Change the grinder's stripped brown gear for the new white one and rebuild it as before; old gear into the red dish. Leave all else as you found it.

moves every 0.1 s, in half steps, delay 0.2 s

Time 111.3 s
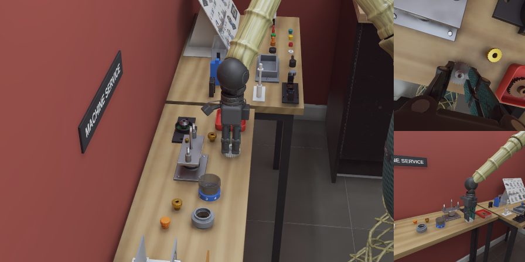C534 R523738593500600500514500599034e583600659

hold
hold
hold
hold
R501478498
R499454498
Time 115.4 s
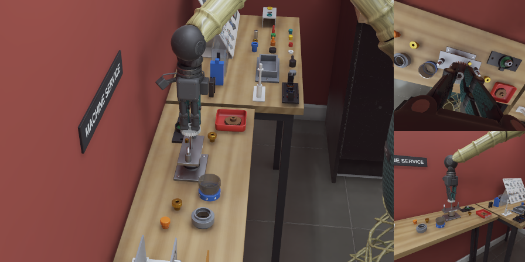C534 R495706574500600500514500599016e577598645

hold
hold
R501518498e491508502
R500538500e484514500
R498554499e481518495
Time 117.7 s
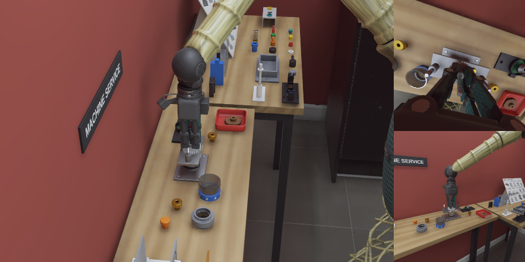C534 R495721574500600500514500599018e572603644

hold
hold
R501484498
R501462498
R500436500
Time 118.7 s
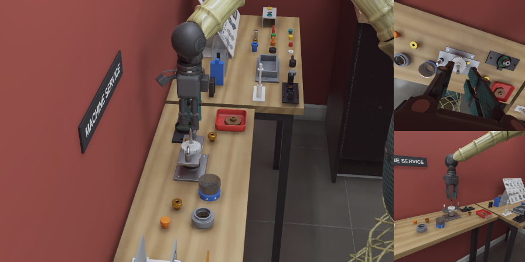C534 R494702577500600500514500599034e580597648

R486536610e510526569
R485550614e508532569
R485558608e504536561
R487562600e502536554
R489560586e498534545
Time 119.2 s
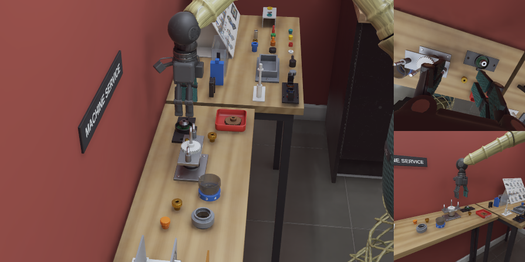C534 R491711605500600499515501599069e583604665

R492556568e495530534
R494546544e494524521
R496536524
R499522510
hold
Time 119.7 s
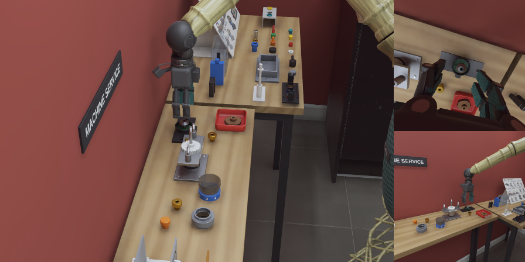C534 R489725621500600500515500599069e582612674

hold
hold
hold
hold
R500500500
hold
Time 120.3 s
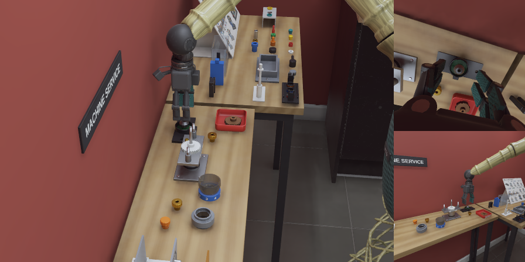C534 R489726622500600500515500599069e582612674

hold
R501502498
R501516498500498500500
R501534496
R501548498
R501550498e480520499
R501540498e483518502
R500526500
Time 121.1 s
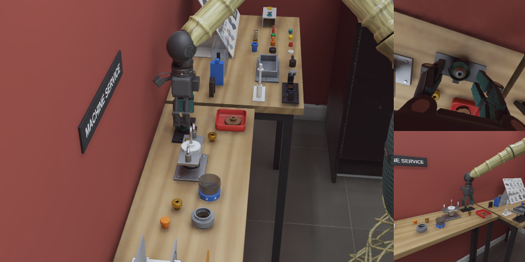C534 R489734622500600500514500599069e578615673

R500512500
hold
hold
R502500501500500500477
hold
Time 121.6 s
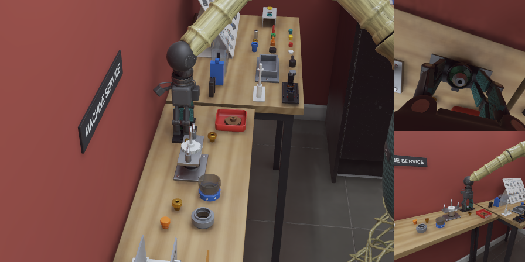C534 R489739621500600500514500599069e576617673

hold
hold
hold
hold
R501498498500500500491
hold
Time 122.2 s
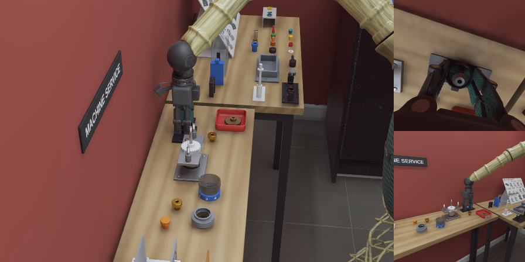C534 R489739622500600500514500599053e576617673

hold
hold
R500478500
R499454498
R500424492e527472501
R503406482e530466498
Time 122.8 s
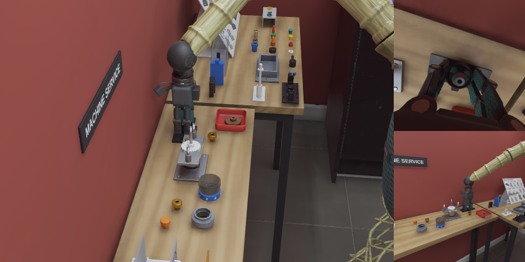C534 R489736622500600500514500599053e578615673

R505396466e528460487
R507398450e523458475
R510410432e514460462
R510424418e504464454
R512440404e496468445
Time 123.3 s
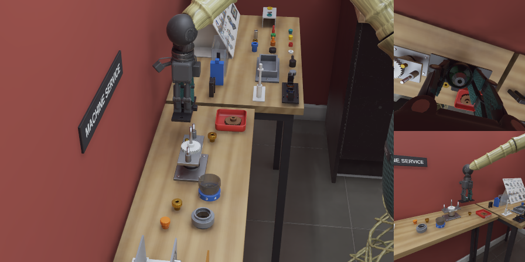C534 R490711613500600500514500599053e585604668

R514456398e490472439
R514474396500500500500e486478438
R514488402e483484439
R512500418e483492448
R509508436e482496460
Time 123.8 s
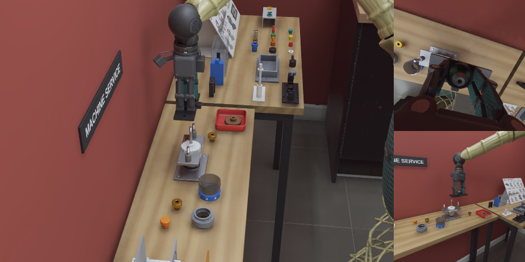C534 R493699587500600500514500599053e582597652

R505514458e485500473
R503516474e490504485
Re493504494
hold
R502498501
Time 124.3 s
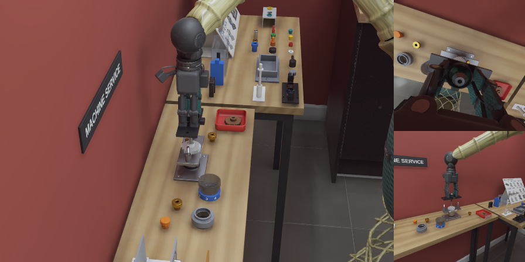C534 R494702574500600500514500599053e579597645

hold
hold
hold
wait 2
R500502500
R500504500
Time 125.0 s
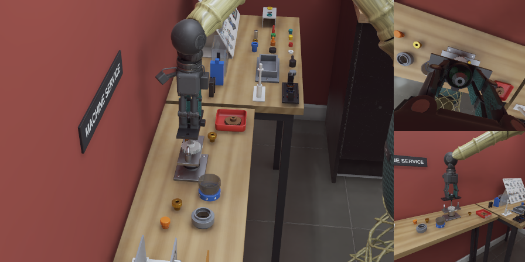C534 R495702574500600500514500599053e579597645

R500508500
R500510500
R501510498
R501510498
R501510498
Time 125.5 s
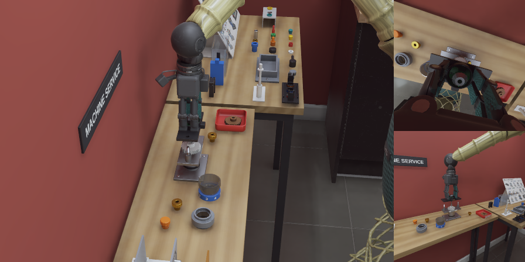C534 R494704574500600500514500599053e578597645

R500510500
R500510500
R500510500
R501508498
R501512498
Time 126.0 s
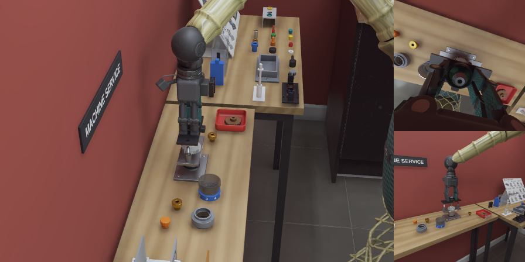C534 R494707574500600500514500599053e577598644

R501516498e493510502
R500522500e491512504
R500526500e489512503
R500530500
R498500499500500500500
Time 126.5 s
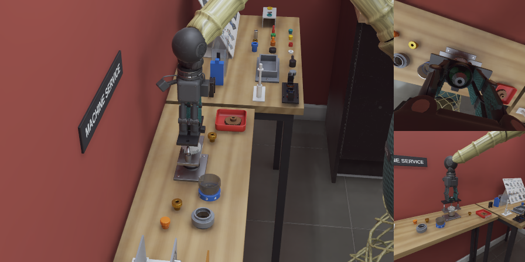C534 R495707574499600500514500599053e577598645

hold
R501476498
hold
hold
hold
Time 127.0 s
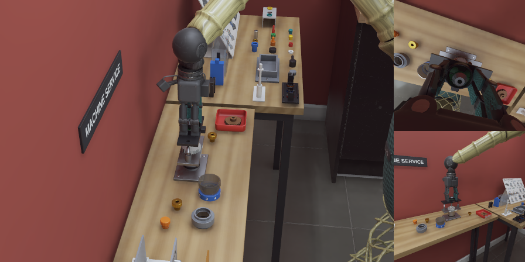C534 R494708574499600500514500599053e577598644

R501498498500500500500
R501500498
R501502498
R502506499
R502508499
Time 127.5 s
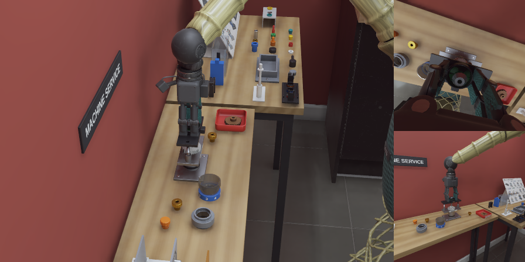C534 R494708574500600500514500599053e577598644

R500510500
R500508500
R501508498
R501508498
R501510498
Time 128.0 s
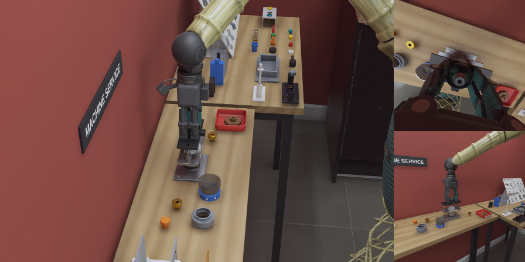C534 R495710574500600500514500599053e576599644

R501510498
R501510498
R501508498
R500508500
R500510500
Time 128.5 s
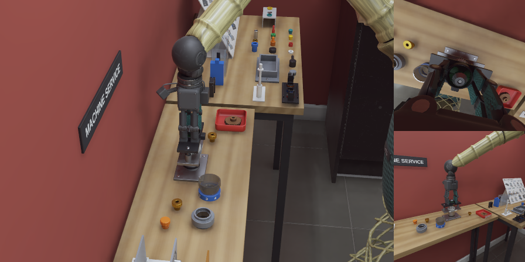C534 R495713574500600500514500599053e575599643

R500510500
R501508498
R501508498
R501508498
hold
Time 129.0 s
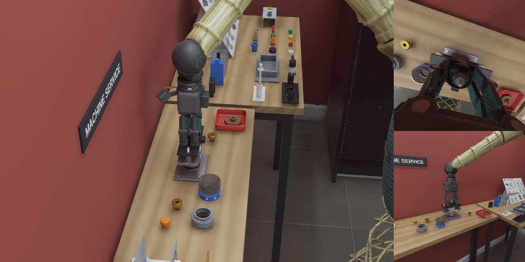C534 R495716574500600500514500599053e574600643

hold
R500498500500500500500
hold
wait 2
R501500498500500500516
hold
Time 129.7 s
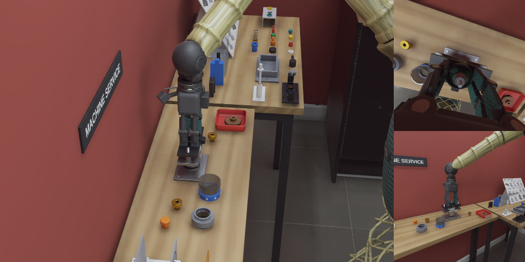C534 R495716574499600500514500599053e574600643

hold
hold
R500498500
R500482500
R500462500
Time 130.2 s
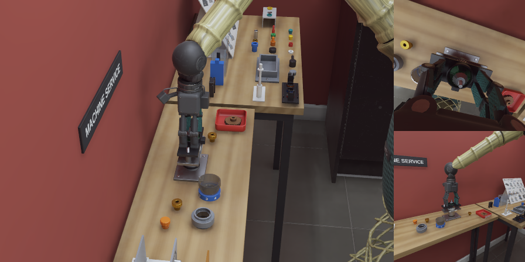C534 R495716574500600500514501599069e574600643

R501442498
R501436496502494499469e517486505
R497448481502476499500
R492468462500454500500
R489490441501428498500e462532494
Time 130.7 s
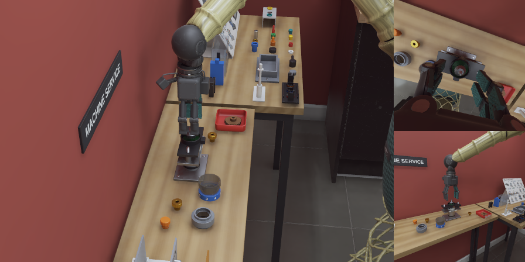C534 R494703572500600500506500600053e578597644

R485506425501406498500e447548490
R483522419499396498500e439558481
R484532417499394498500e437562474
R485542417498394499500e436566468
R485550417500394500500e437570464
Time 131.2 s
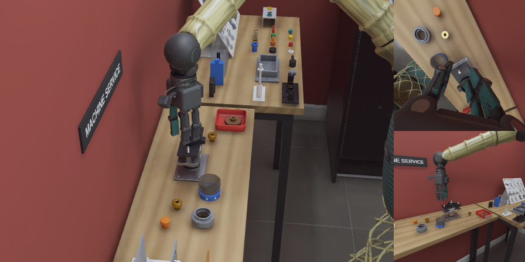C534 R490705553500600500430500571038e564610640

R486560422500400500500e440574463
R489568428498408499500e447572460
R490568447498430499500e459560468
R493562465498454499500e469548477
R497548481500476500500e480532488
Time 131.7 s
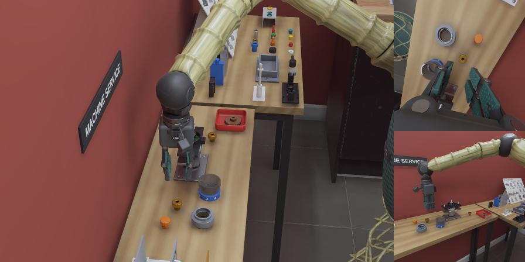C534 R486721534500600500400500493038e549628630

R500534492499488502500
R501516498
hold
hold
hold
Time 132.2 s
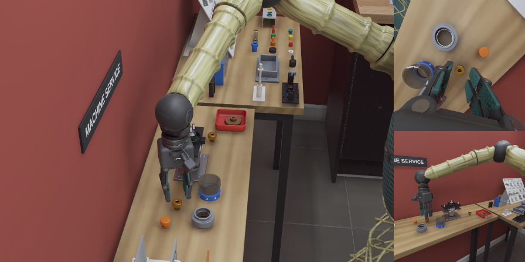C534 R486729532500600500402500481038e546633628

hold
R502500501
hold
R500500500
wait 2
R498522499
R497542497
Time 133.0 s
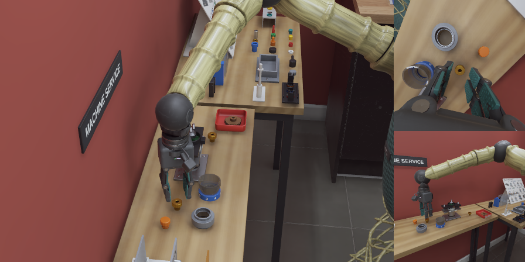C534 R486729532500600500402500481038e546633628

R499546498
R500534500e492520500
R502516501
hold
hold
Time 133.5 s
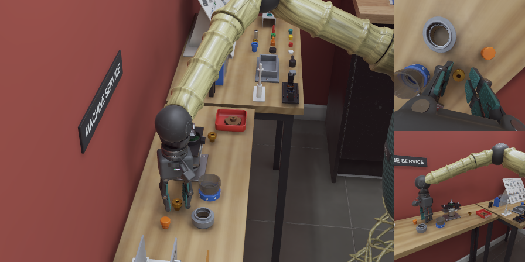C534 R485738532500600500402500481038e544638627

R501498498500500500478
hold
R500500500
hold
hold
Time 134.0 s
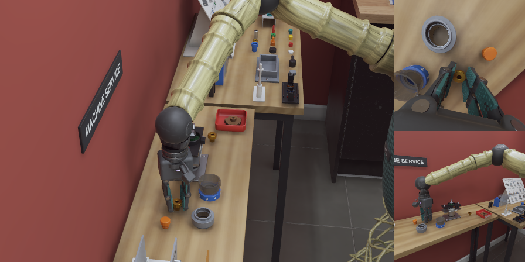C534 R485738531500600500402500481023e544637627

hold
R499478502500498500490
R503454505500490500500
R507428521501458498500e513482535
R510418538501426498500e515490558
R509422550501408498500e517496567
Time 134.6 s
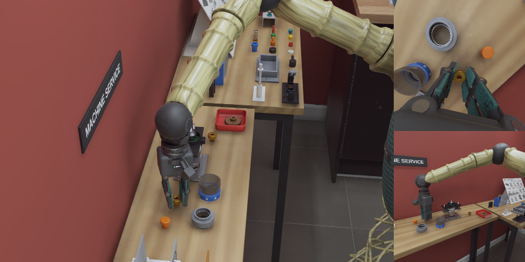C534 R486731532499600500403500474023e546634630

R513432551501400498500e517502567
R513440549501398498500e516508564
R513446551501398498500e516510562
R512454553501398496500e515514560
R513460551501398496500e513518558
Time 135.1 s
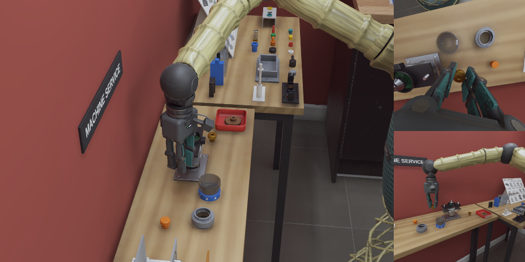C534 R489712546499600500459500409023e551635648

R511474544501406498500e511520551
R508486538501422498500e509520542
R507502527501444498500
R504516516500466500500
R502516507500484500500
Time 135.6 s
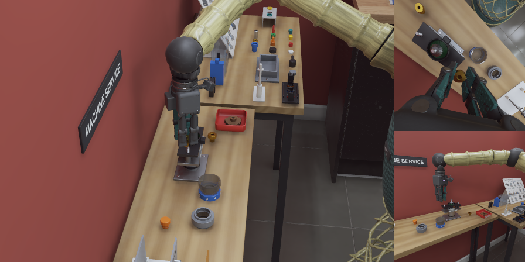C534 R492705558500600500539500408023e554640661

hold
hold
hold
hold
hold
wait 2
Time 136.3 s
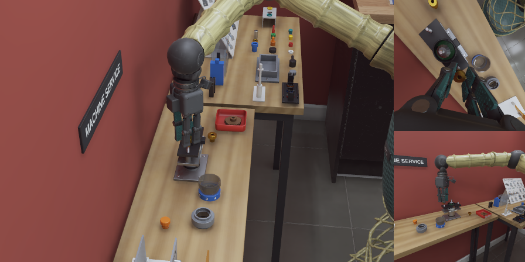C534 R492707560500600500549500413023e554641662

R502502501
R502504501
R502506501
R502508501
R502508501
R500508500
R500510500
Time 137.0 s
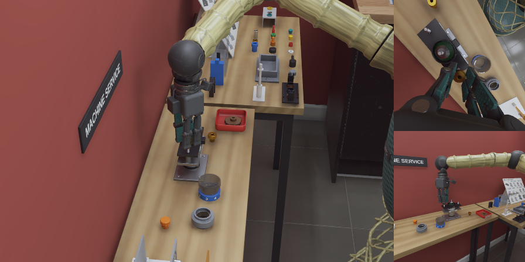C534 R493709560500600500549500413023e554642662

R500512500
R500516500
R500500500
hold
hold
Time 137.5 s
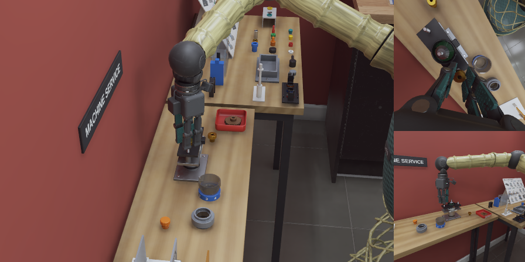C534 R493709560500600500549500413023e554641662

hold
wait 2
R502502501
hold
R501502502
R498504501
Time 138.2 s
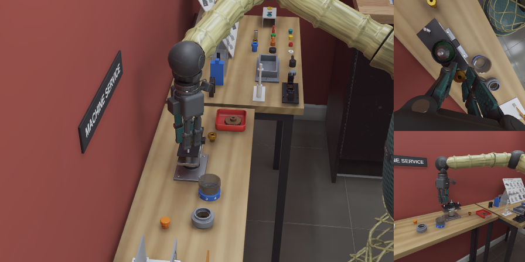C534 R493709560500600500549500413023e554641662

R496504501
R494504498
R499502496
R502500492
R504500493
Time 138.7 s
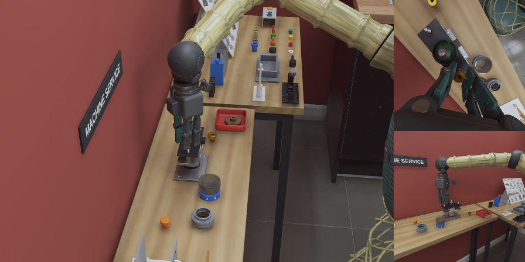C534 R493710561500600500549500413023e554641662

R505500495
R505502497
R502502499
hold
R501502498
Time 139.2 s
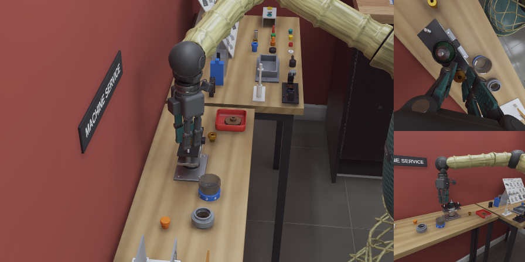C534 R493710560499600500549501413023e554641662

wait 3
R501504498
R501508498
R501512498
R501516496
R501518496
R501510496
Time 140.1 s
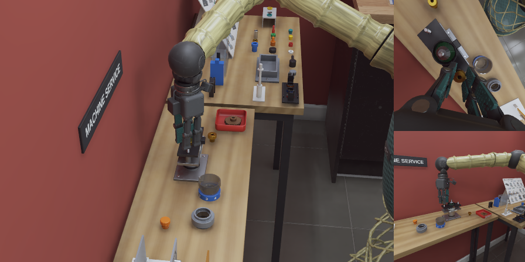C534 R493711561500600500549501413023e554641662

R502502494
hold
hold
R502502494500542500500e501496498
R502502494499586502500
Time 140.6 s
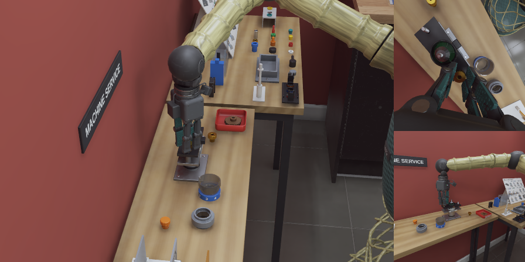C534 R493713561500600500549500413023e554642662

R502502494499604502500e507472489
R502502494499606502500
R502502494499606502500e509468484
R502502494499608502500
R502502494499610502500e511464482
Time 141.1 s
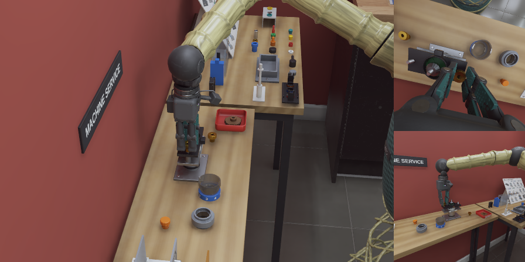C534 R493713561500600500463500407023e556635660

R502502494501610502500
R501502496501610502500e512462478
R501502496499610502500
R501502496499610502500e516458473
R501504496501610502500
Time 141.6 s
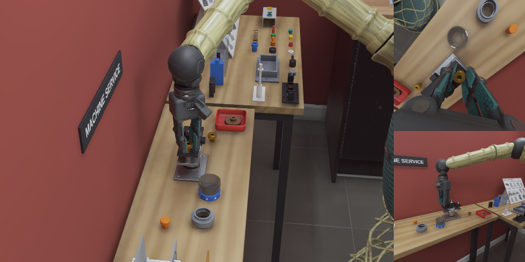C534 R493713561500600500402500482023e559624655

R501504496501610502500e517456467
R501504496501612502500
R501504498501614502500e521452460
R501504498501616502500
R501504498501616502500e524450451
